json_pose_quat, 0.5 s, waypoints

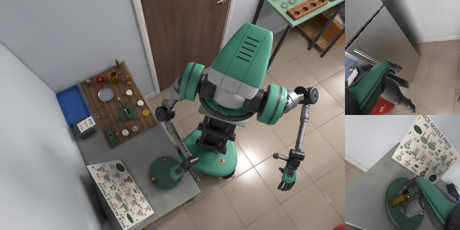R 435 -146 79, -1 -1 -100, 73 -68 0, 19, tips 10 30 123, 24 65 125, 6 64 124, -10 43 56, -22 42 51. L 235 442 119, -1 0 -100, -98 -17 1, 96, tips 15 12 123, 21 -106 124, 4 -106 125, -13 -107 122, -28 -104 102. Base. Camera 619 -23 1609, -35 -18 -92, -35 94 -5
{"right": {"position": [0.435, -0.146, 0.079], "rotation": [0.004, 0.917, 0.398, -0.007], "gripper": 0.019, "thumb": [0.010, 0.030, 0.123], "index": [0.024, 0.065, 0.125], "middle": [0.006, 0.064, 0.124], "ring": [-0.010, 0.043, 0.056], "little": [-0.022, 0.042, 0.051]}, "left": {"position": [0.235, 0.442, 0.119], "rotation": [0.005, 0.766, -0.643, -0.004], "gripper": 0.096, "thumb": [0.015, 0.012, 0.123], "index": [0.021, -0.106, 0.124], "middle": [0.004, -0.106, 0.125], "ring": [-0.013, -0.107, 0.122], "little": [-0.028, -0.104, 0.102]}, "base": [0.000, 0.000, 0.000]}

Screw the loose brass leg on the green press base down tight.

{"right": {"position": [0.434, -0.149, 0.078], "rotation": [0.003, 0.664, 0.748, -0.004], "gripper": 0.018, "thumb": [0.016, 0.029, 0.124], "index": [0.024, 0.061, 0.126], "middle": [0.006, 0.061, 0.125], "ring": [-0.010, 0.041, 0.066], "little": [-0.021, 0.039, 0.060]}, "left": {"position": [0.234, 0.441, 0.119], "rotation": [0.004, 0.766, -0.643, -0.004]}}
